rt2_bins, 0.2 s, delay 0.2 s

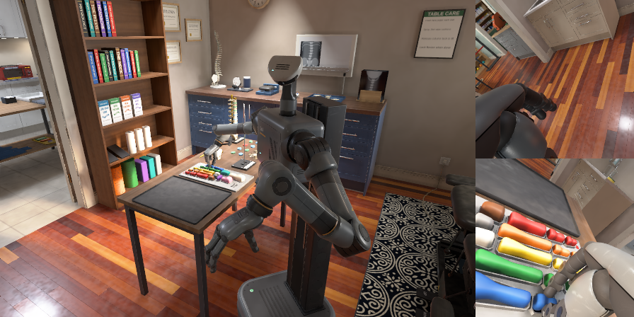R 211 -725 34, 5 3 -100, 96 26 6, 0, tips 16 35 123, 24 56 124, 6 45 63, -14 43 56. L 422 454 329, 0 0 -100, -100 0 0, 96, tips 17 13 122, 29 -106 123, 6 -107 125, -18 -107 121. Base. Camera 586 1006 833, -28 -87 -39, -95 31 -1

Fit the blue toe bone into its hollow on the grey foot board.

0 128 128 128 128 128 128 255 128 127 129 129 129 129 128 128 128 128 128 128 128 128 128 128 128 128 0 128 128 128 128 128 128 128 128 128 128 128 128 128 128 128
